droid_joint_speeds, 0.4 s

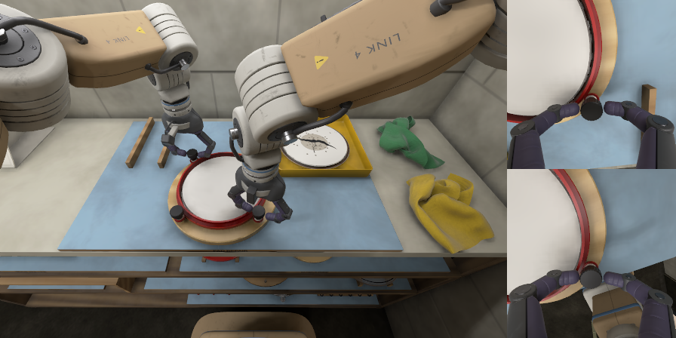R joints 126 -13 -122 95 -47 29 -46, 342 -11 65, 0 0 -100, -41 -91 0, 30, tips 0 -24 130, 0 23 131. L joints 107 -3 -125 44 -74 35 41, 518 165 65, 0 0 -100, 11 99 0, 30, tips 0 24 130, 0 -23 131. Torso joints 418. Base. Head 0 49. Camera 108 1 484, 66 0 -75, 0 -100 0

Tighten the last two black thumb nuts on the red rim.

[0.00, 0.01, 0.02, 0.00, -0.02, -0.01, -2.21, 0.76, 0.000, 0.000, 0.000, 0.000, 0.000, 0.000, 0.01, -0.04, -0.09, -0.04, 0.04, 0.10, 2.22, 0.76, 0.000, 0.000, 0.000, 0.000, 0.000, 0.000, -0.002, 0.000, 0.000, 0.000, 0.00, 0.00]
